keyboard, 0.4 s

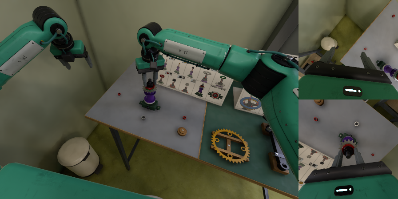R 3 394 475, 0 100 -1, -96 0 -29, 37. L -317 335 524, -5 94 34, 99 0 15, 86. Base. Camera 558, 0 73 68, 100 0 0

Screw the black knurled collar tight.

R> e34 l1 x37
